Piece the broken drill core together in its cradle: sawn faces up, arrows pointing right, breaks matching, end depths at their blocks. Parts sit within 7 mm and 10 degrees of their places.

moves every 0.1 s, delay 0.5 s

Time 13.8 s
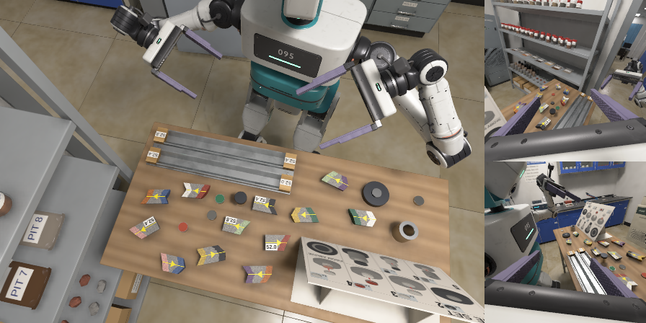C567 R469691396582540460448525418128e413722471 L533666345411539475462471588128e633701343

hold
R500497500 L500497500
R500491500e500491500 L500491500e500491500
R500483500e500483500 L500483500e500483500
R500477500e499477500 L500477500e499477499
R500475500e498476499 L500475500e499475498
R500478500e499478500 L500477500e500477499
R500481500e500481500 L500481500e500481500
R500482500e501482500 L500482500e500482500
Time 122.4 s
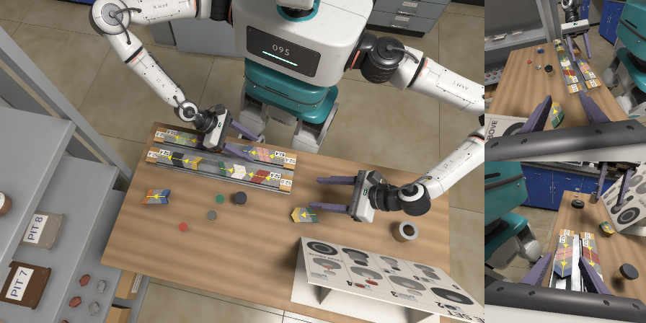C567 R501743363574564482477500403068e412645409 L546729320428565524532500595068e651668350

R462483530500505500500e499537577 L499505498500498500500
R467489536500505500500
R473496538501505500500
R477505541501504500500e527559561
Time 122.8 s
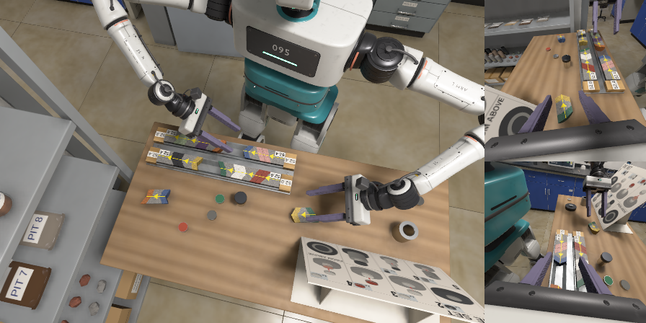C567 R485728365573564477471500404068e404643434 L542739312426567504505500600068e650669350

R479512543501503500500e534545552
R482517539501503500500e533524542
R487518530501502500500e524506529
R493513518501501500500e513498515
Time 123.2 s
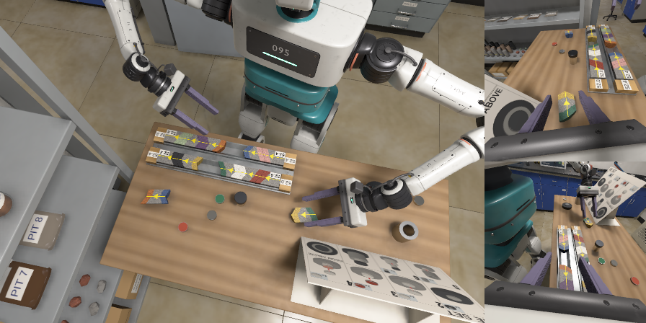C567 R467721377571564470462499408068e403660468 L541744310426567500499500600068e650670349

hold
hold
R500500500
hold
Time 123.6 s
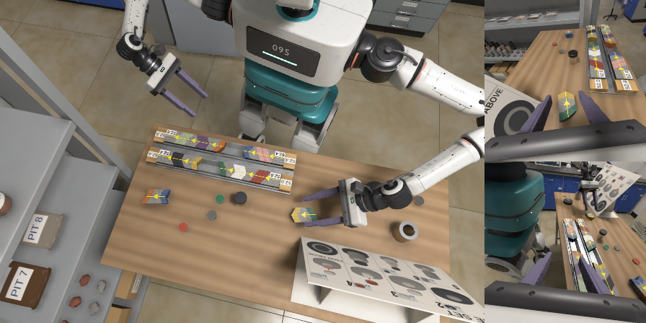C567 R458725394569564465456499410068e417680493 L541743310426567499499500600068e650669348

L498508500
L495519500500499500500
L495521500
L498516500
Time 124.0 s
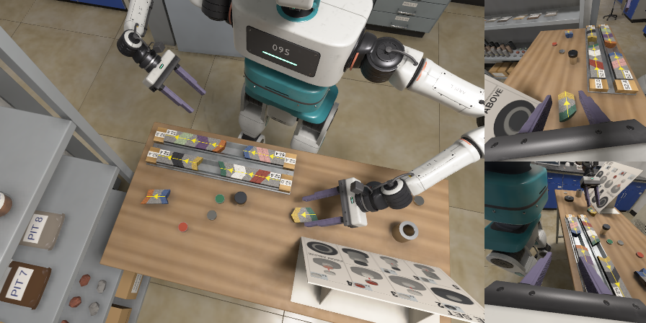C567 R456728399568564465455500411068e420680497 L541744310426567499499500600068e650669348

L499509500
L500504500
hold
hold
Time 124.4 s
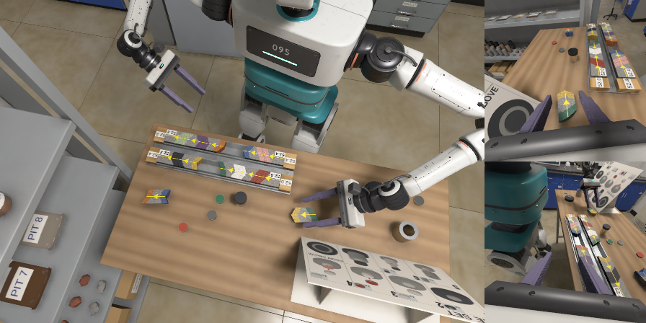C567 R456728399568564465455500411068e420680497 L540748310426567499499500600068e648670346

L500500500500500499467
hold
hold
hold
